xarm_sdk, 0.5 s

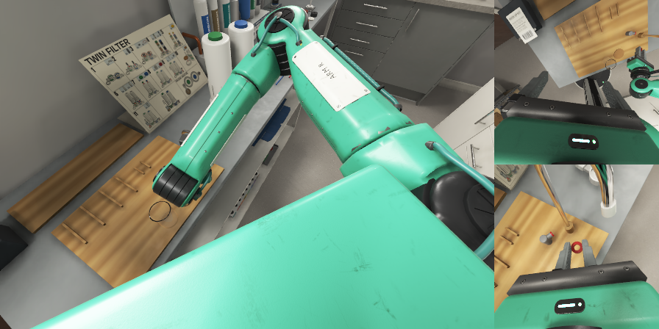R 465 -16 78, 62 -20 -76, -30 -95 1, 22. L 403 300 384, 0 0 -100, 0 -100 0, 110. Base. Head -25 57. Camera 118 -28 582, 49 -24 -84, -43 -90 0
right.set_servo_cartesian([465.3, -16.4, 78.3, 179.6, -40.3, -17.0])
right.set_gripper_position(171)
left.set_servo_cartesian([402.5, 299.9, 384.1, 179.9, 0.1, 0.1])
left.set_gripper_position(850)
base.move(0.0, 0.0, 0.0)
head.move(-25.5, 56.7)

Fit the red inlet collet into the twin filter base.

right.set_servo_cartesian([466.1, -16.1, 100.2, 179.7, -40.4, -17.1])
right.set_gripper_position(0)
left.set_servo_cartesian([402.6, 299.9, 383.9, 179.9, 0.1, 0.1])
head.move(-25.4, 56.6)
